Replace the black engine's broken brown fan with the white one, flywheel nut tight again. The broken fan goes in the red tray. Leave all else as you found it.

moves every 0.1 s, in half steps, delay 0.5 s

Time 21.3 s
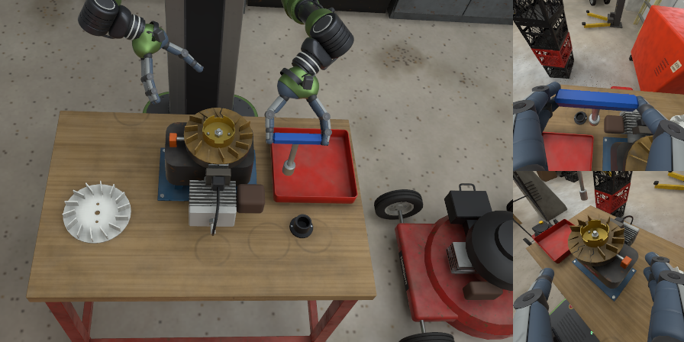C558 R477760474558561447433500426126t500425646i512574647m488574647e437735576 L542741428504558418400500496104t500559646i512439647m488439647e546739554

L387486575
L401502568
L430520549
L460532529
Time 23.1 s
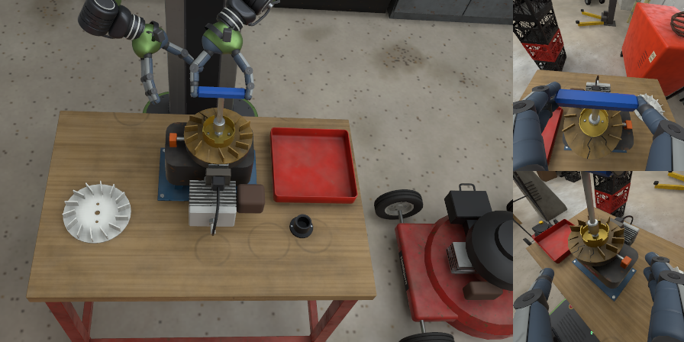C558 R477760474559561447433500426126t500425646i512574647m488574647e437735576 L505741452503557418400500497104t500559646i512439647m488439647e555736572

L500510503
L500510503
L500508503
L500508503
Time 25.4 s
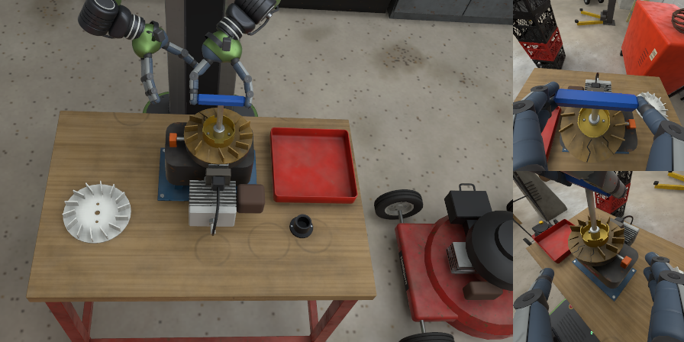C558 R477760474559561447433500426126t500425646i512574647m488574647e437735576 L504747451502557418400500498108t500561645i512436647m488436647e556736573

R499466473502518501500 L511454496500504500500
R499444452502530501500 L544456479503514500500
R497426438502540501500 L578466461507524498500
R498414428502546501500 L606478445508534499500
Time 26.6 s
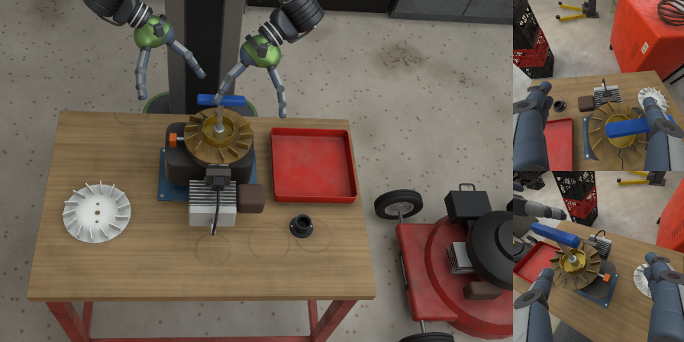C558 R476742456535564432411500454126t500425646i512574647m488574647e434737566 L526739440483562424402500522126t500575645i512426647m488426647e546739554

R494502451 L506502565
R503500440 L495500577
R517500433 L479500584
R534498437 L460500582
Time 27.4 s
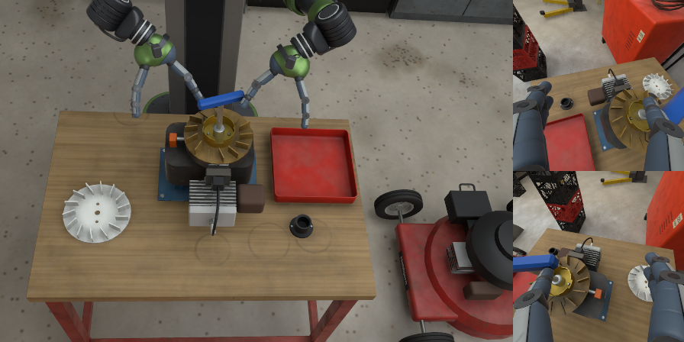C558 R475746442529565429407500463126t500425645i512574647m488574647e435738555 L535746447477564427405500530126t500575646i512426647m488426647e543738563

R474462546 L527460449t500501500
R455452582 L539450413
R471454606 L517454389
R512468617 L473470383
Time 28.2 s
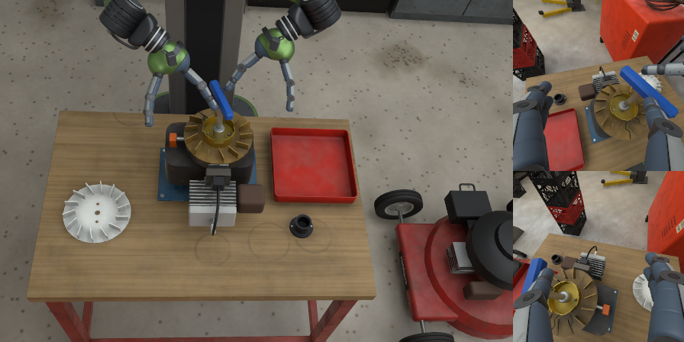C558 R481741441529564429407500463126t500425645i512574647m488574647e435738554 L528741448477564427405500531126t500576646i512426647m488426647e545738559

R446532478 L555532512
R422510453 L588510538
R428500434 L595502567
R452498420 L568500599t500499500
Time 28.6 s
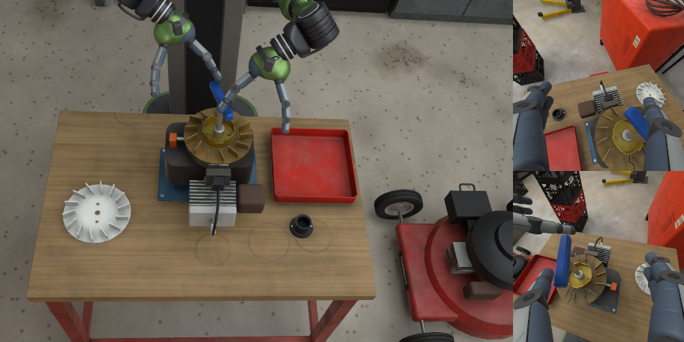C558 R487740457528565429407500463126t500425645i512574647m488574647e429737567 L521740432477565427405500531126t500576646i512426647m488426647e546738546

R480498412 L531500618500500500500
R511498412 L489498616
R539498420 L456498599
R565498442 L431498570
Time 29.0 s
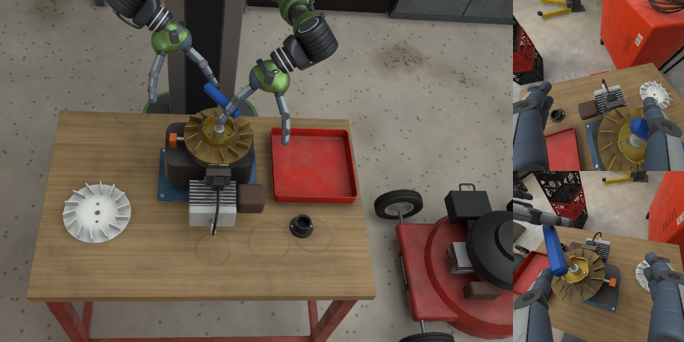C558 R480746454529564429407500462126t500425645i512574647m488574647e433737566 L528746434477564427405500531126t500576646i512426647m488426647e546739551

R578498463 L421500541t500501500
R564498483 L439500519
L465498510
R514498502
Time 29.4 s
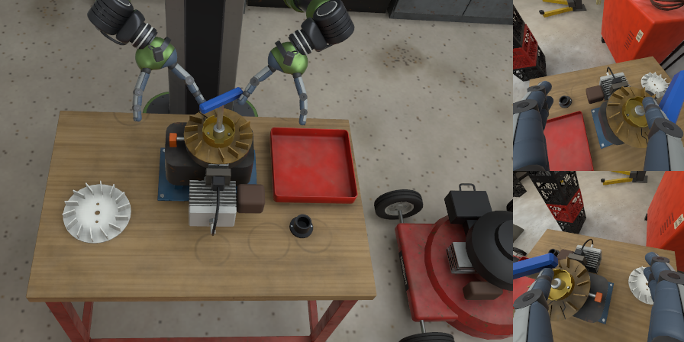C558 R477746440529564429407500462126t500425645i512574647m488574647e435739552 L533746451477564427405500530126t500574646i512426647m488426647e542737568

hold
hold
L499500502t500501499
R483488514 L517490486
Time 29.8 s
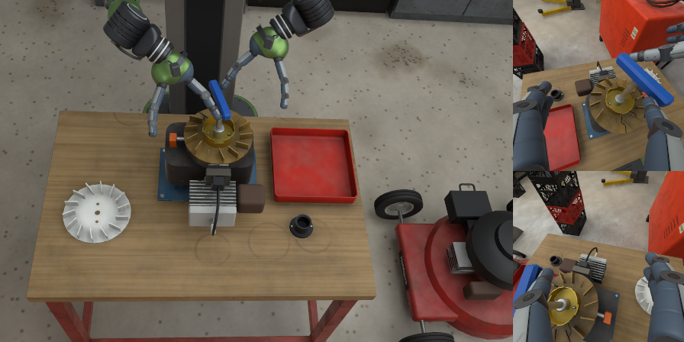C558 R488746433528565429407500463126t500425645i512574647m488574647e437739545 L522746458477565427405500530126t500575646i512426647m488426647e544736575

R453470537 L548470462
R441456568 L558454428
R451452595 L538450399t500499500
R488462613 L496462384
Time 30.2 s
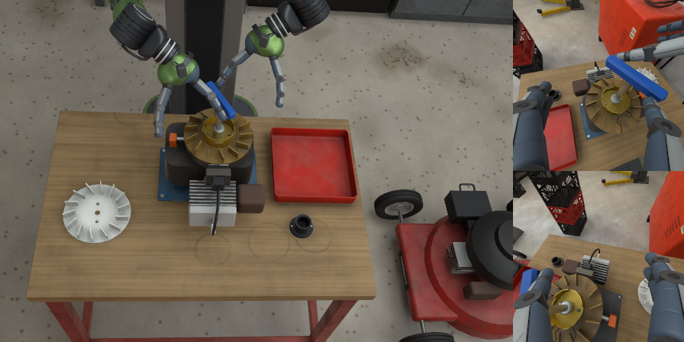C558 R489746433529565429407500463126t500425645i512574647m488574647e437739545 L521746458477564427405500531126t500575646i512426647m488426647e544736575

R530478617 L453478382
R553508599 L434508405
R550546565 L438546440
R515560526 L477558475
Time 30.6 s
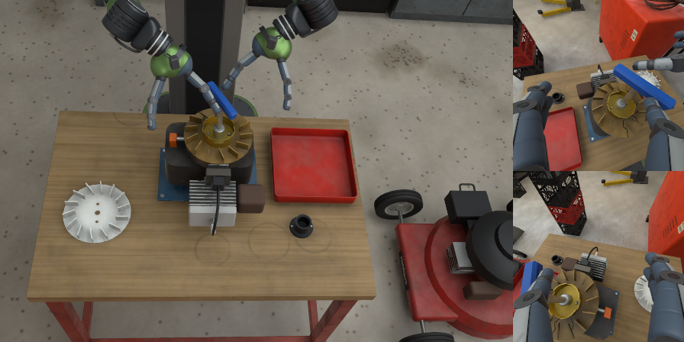C558 R482742439529564429407500463126t500425645i512574647m488574647e435739552 L528741451476564427405500531126t500576645i512426647m488426647e544738562

R464544493 L530544499
R430520465 L573520525
R423504443 L597504553
R440500426 L584500584
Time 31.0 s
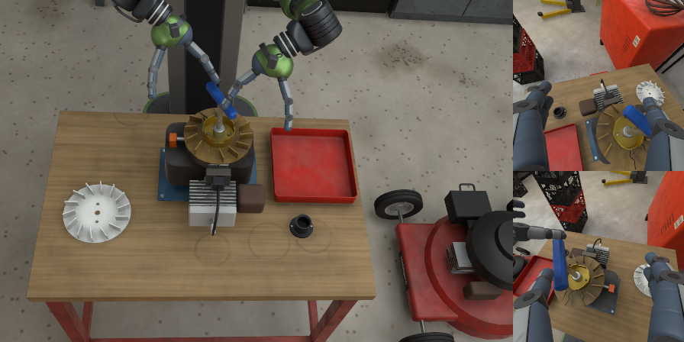C558 R486739456528565429407500463126t500425645i512574647m488574647e430737566 L522739433477565427405500531126t500575645i512426647m488426647e546738546

R466498414 L552500612t500500501
R497498411 L509500620
R527498415 L471500609
R552498432 L442498585
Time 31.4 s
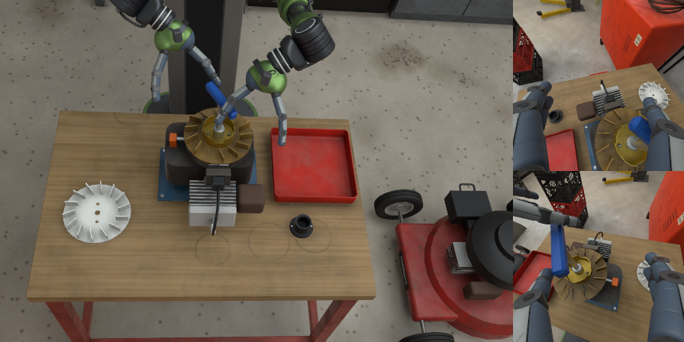C558 R481746455529564429407500463126t500425645i512574647m488574647e432737567 L526746432477564427405500531126t500575645i512426647m488426647e546739549

R574498455 L422498555
R556488487 L445488516
R503470524 L498468475t500501499
R466454563 L533454433
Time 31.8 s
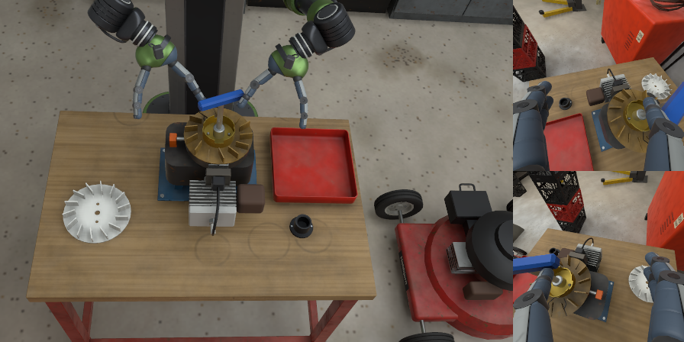C558 R476746441529564429407500462126t500425645i512574647m488574647e435739553 L534746449477564427405500531126t500575646i512426647m488426647e543738566

R459450596 L531450401
R490460614 L496462384
R529478618 L453478382
R550510599 L435508403
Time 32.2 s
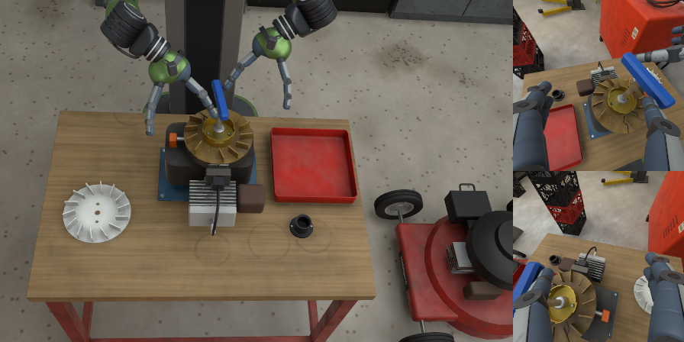C558 R486745434528565429407500463126t500425645i512574647m488574647e436739547 L524745457477565427405500530126t500574646i512426647m488426647e543737572

R550548565 L439546439
R517560527 L477560475
R467544493 L530544499
R430518465 L573520525
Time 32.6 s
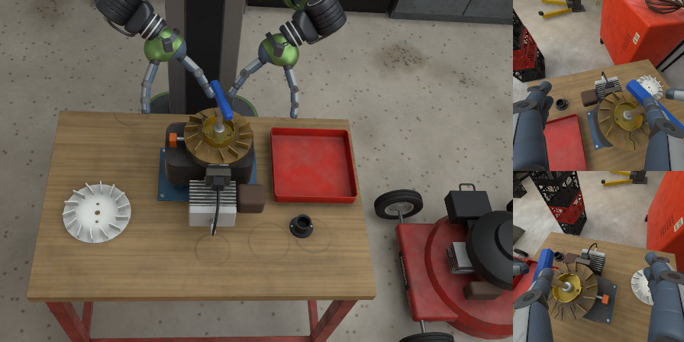C558 R481738448529564429407500463126t500425645i512574647m488574647e433738560 L527738441476565427405500531126t500575645i512426647m488426647e546739551

R423502443 L597504553
R440500426 L584502584
R466500414 L552500612
R497498411 L510498618t500499501
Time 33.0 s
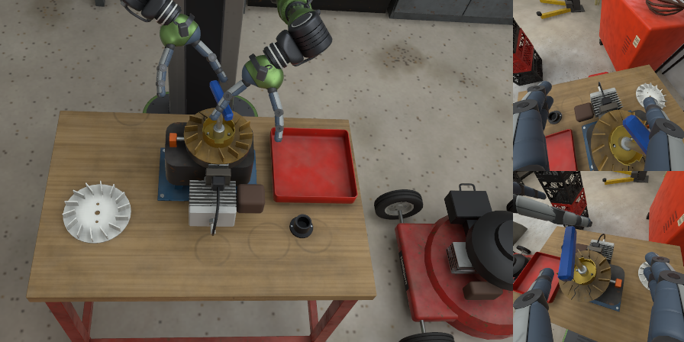C558 R488745458528565429407500463126t500425645i512574647m488574647e429736569 L520745431477565427405500531126t500575645i512426647m488426647e546738547

R525498414 L473498610
R552498432 L442498585
R574498452 L422498555
R556488487 L445488516
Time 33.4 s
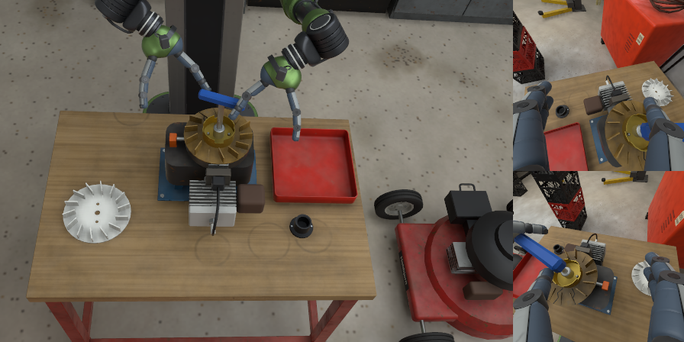C558 R477746449529564429407500462126t500425645i512574647m488574647e434738561 L533746439476564427405500531126t500576645i512426647m488426647e545739556

R502470525 L498468475t500501499
R464456564 L533454433
R460450597 L531450401
R490460614 L494462386
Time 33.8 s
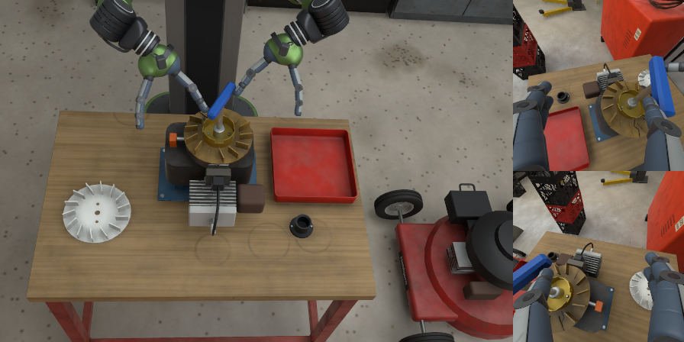C558 R481746435529565429407500463126t500425645i512574647m488574647e436739548 L529746456477564427405500530126t500574646i512426647m488426647e542736572

R529478618 L453478382
R551508598 L433508402
R550546565 L439546439
R517560527 L477560475
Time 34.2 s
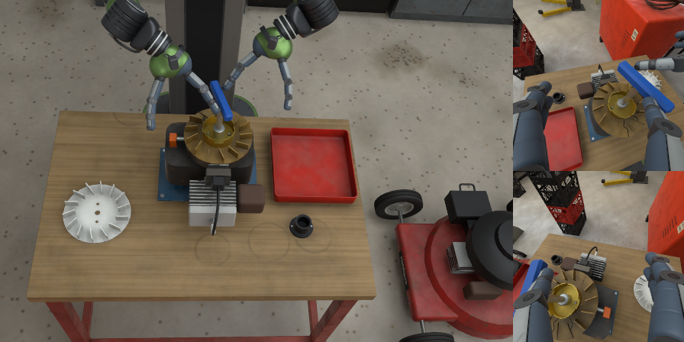C558 R482742439529565429407500463126t500425645i512574647m488574647e435739552 L528741451477564427405500531126t500575646i512426647m488426647e544738562

R467546493 L531544500
R430520465 L575520526
R423504443 L597504553
R440498426 L584502584
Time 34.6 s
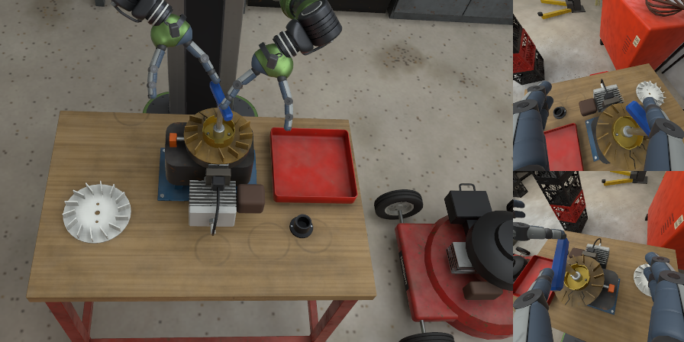C558 R487740457528565429407500463126t500425645i512574647m488574647e430737566 L521740432477565427405500531126t500575645i512426647m488426647e546738546

R466498414 L551500611
R497498411 L510500618
R525498414 L471498609
R552498432 L442498585
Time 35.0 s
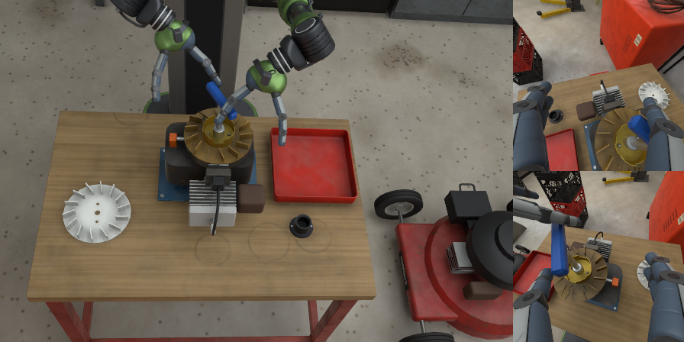C558 R481746455529564429407500463126t500425645i512574647m488574647e432737567 L526746432477564427405500531126t500575645i512426647m488426647e546739549

R574498452 L422498555
R572498474 L427500530
R550498490 L452498514
hold
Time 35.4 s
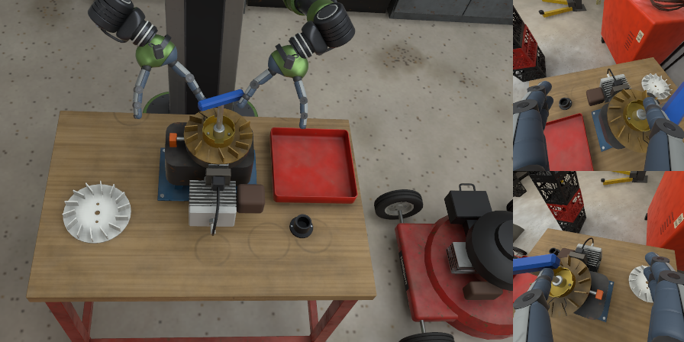C558 R477746441529564429407500462126t500425645i512574647m488574647e435739553 L534746449477564427405500531126t500575645i512426647m488426647e543738565

L492498504
hold
hold
hold
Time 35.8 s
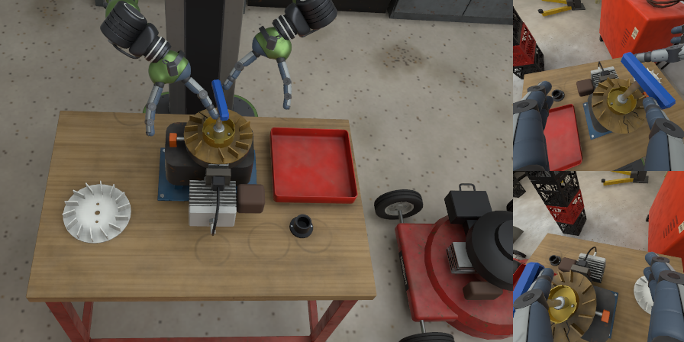C558 R487746433528565429407500463126t500425645i512574647m488574647e437739545 L523746458477565427405500530126t500575645i512426647m488426647e544736575

hold
R468480525 L532478475t500501500
R441462552 L558460447
R441450586 L553448412
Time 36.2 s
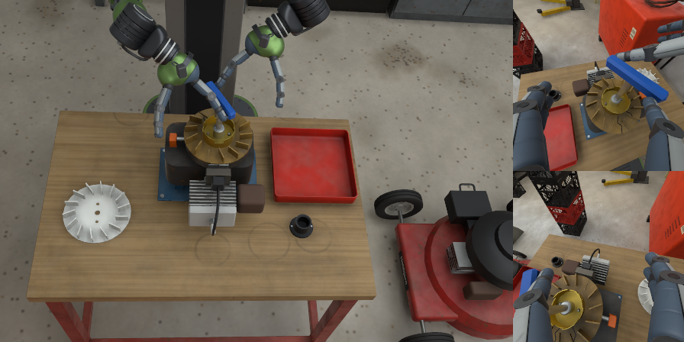C558 R489746433529565429407500463126t500425645i512574647m488574647e437739545 L521746458477564427405500531126t500575645i512426647m488426647e544736575

R468452606 L522454390t500499500
R512468617 L474470382
R544490613 L439490389
R553530583 L434528421
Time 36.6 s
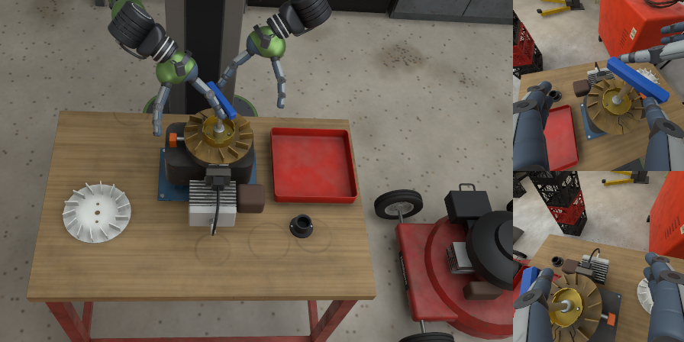C558 R485744436529565429407500463126t500425645i512574647m488574647e436739548 L525743454476564427405500531126t500576645i512426647m488426647e543737570

R538558548 L451556456
R491556508 L503554490
R446532478 L554532514
R422510453 L589510541
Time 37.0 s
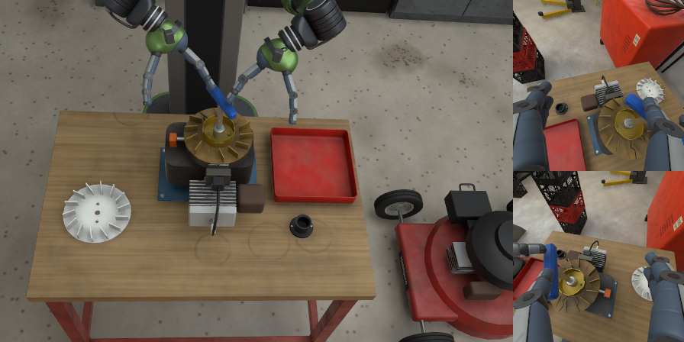C558 R484738453528565429407500463126t500425645i512574647m488574647e432738562 L525738436477565427405500531126t500575645i512426647m488426647e546739549

R428500434 L595502567
R453498419 L569502598
R479498410 L533500616
R511498412 L489500616
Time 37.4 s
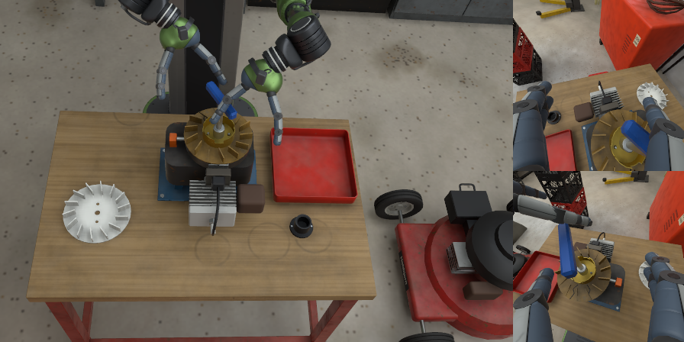C558 R485746457529565429407500463126t500425645i512574647m488574647e430736569 L522746431477565427405500531126t500575645i512426647m488426647e546738547

R537498422 L456498599
R566498443 L429498569
R574494468 L427494538
R533478507 L471478494
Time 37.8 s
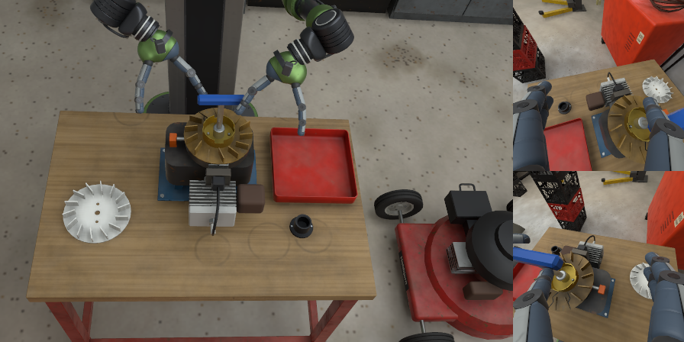C558 R476746445529564429407500462126t500425645i512574647m488574647e435738559 L535746444476564427405500531126t500575645i512426647m488426647e544738558

R480460543 L522460456t500501500
R457452582 L535450415
R471454606 L516454391
R512470617 L471470382
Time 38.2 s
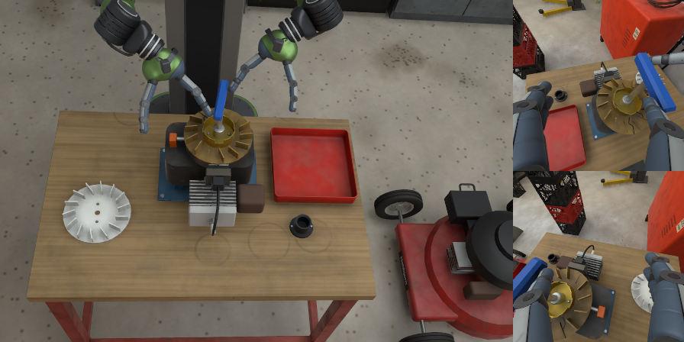C558 R485746434529565429407500463126t500425645i512574647m488574647e436739547 L525746457477565427405500530126t500574645i512426647m488426647e543736573

R544490613 L439490389
R553528583 L434528421
R538558548 L452556457
R491556508 L503554490
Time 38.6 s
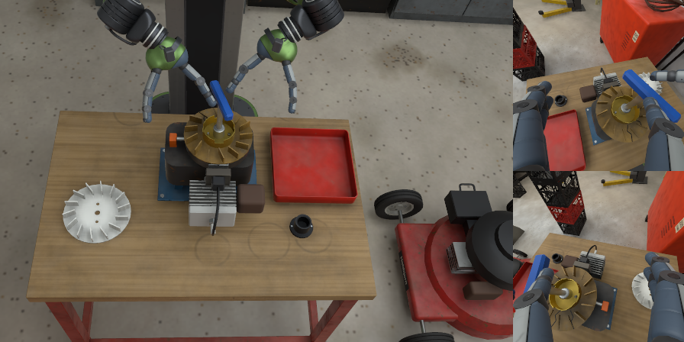C558 R481740444529564429407500463126t500425645i512574647m488574647e435738554 L528740446477564427405500531126t500575645i512426647m488426647e545738559

R446532478 L555534512
R422510453 L588510538
R428500434 L595502567
R452498418 L569500598
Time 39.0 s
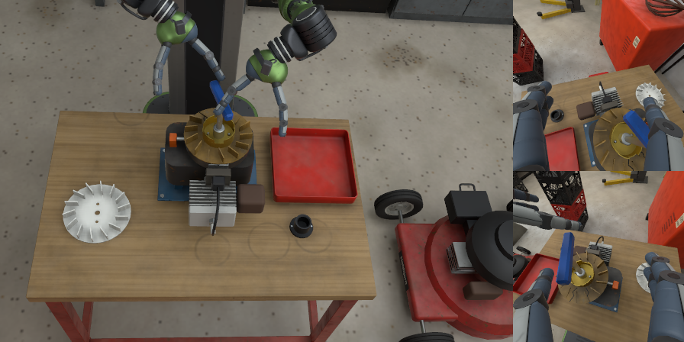C558 R488742458528565429407500463126t500425645i512574647m488574647e429737567 L520742431477565427405500531126t500575645i512426647m488426647e546738546

R479498410 L533500616
R511498412 L489500616t500499500
R539498423 L456498599
R565498442 L431498570
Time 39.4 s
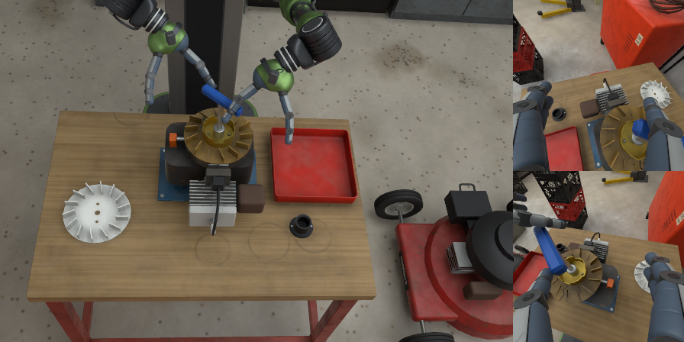C558 R479746452529564429407500462126t500425645i512574647m488574647e433737566 L530746435476564427405500531126t500576645i512426647m488426647e546739551

R572494467 L427494538t500501500
R532478506 L471478494
R481460544 L520460454
R459452583 L537450416
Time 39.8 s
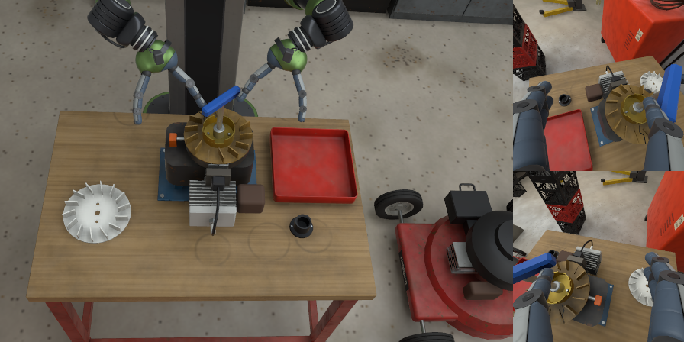C558 R478746438529565429407500462126t500425645i512574647m488574647e435739552 L532746453477564427405500531126t500574646i512426647m488426647e542737568

R471454606 L516454391
R512470617 L471470382
R542490611 L439490389
R553528583 L434528421
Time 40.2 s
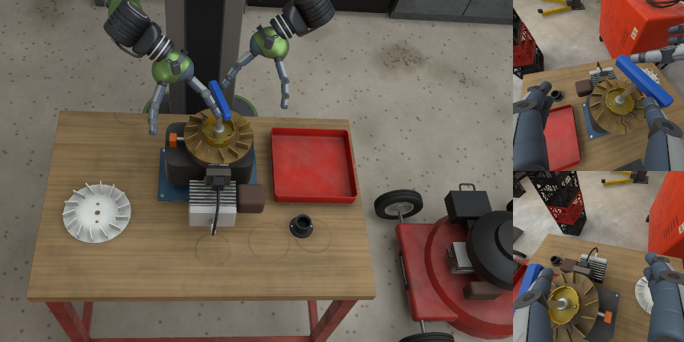C558 R485744436528565429407500463126t500425645i512574647m488574647e436739548 L526743454477564427405500531126t500575646i512426647m488426647e543737570

R538558548 L454558456
R491556508 L505554488
R446532478 L555532512
R422510453 L589510541
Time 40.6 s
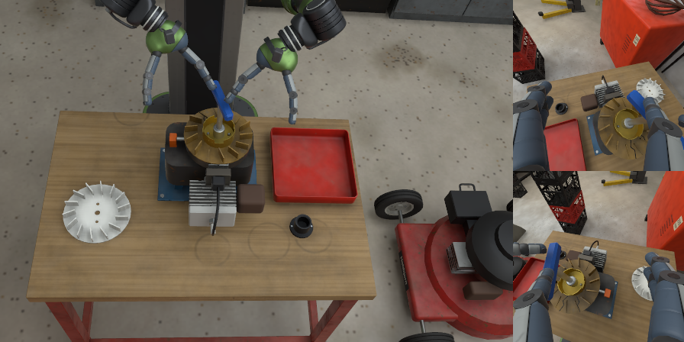C558 R484738453528565429407500463126t500425645i512574647m488574647e432738562 L525738436477565427405500531126t500575646i512426647m488426647e546739549

R428500434 L594502569
R453500419 L568500599
R479498410 L533500616t500499500
R511498412 L490500614
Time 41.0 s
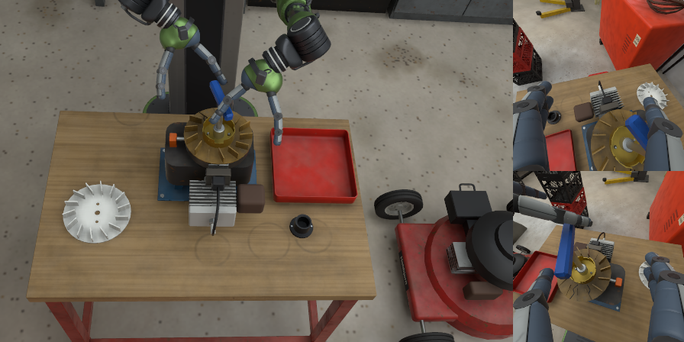C558 R485746457529565429407500463126t500425645i512574647m488574647e430736569 L522745431477565427405500531126t500576646i512426647m488426647e546738547

R537496422 L456498599
R566496443 L429498569
R578498463 L420498542t500501500
R564498483 L438498521
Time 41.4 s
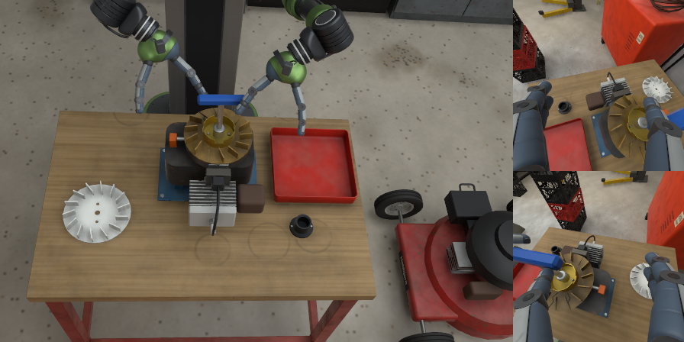C558 R476746443529564429407500462126t500425645i512574647m488574647e435738559 L535746447476564427405500531126t500575646i512426647m488426647e544738558

hold
hold
hold
hold
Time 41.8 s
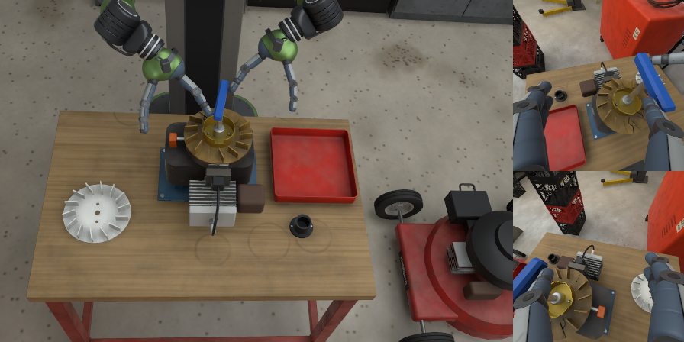C558 R484746434529565429407500463126t500425645i512574647m488574647e436739547 L526746457477565427405500530126t500574646i512426647m488426647e543736573

Lt500501499
R483490514 L516490487
R453472537 L548470462
R441456568 L558454428
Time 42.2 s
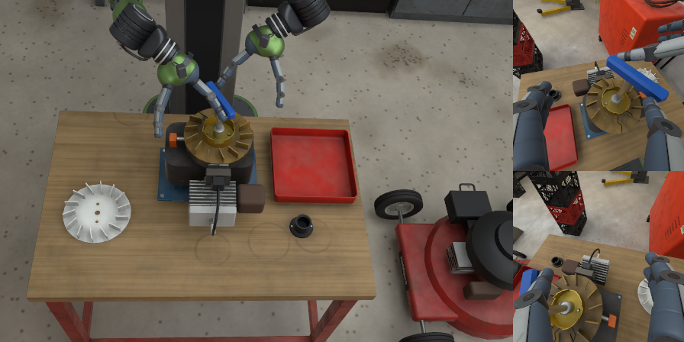C558 R489746433528565429407500463126t500425645i512574647m488574647e437739545 L521746458477564427405500531126t500575646i512426647m488426647e544736575

R453450596 L538450399t500499501
R488460613 L496462384
R532478618 L453478382
R553508599 L434508405
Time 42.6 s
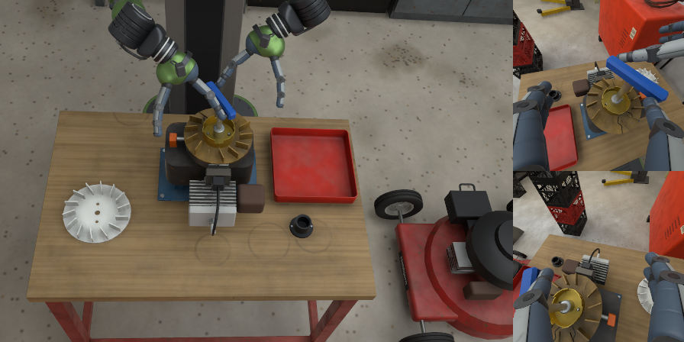C558 R486745435529565429407500463126t500425645i512574647m488574647e436739547 L524745456477564427405500531126t500576645i512426647m488426647e543736572

R551546567 L438546440
R515560526 L477560475
R464546493 L530544499
R430520465 L573520525
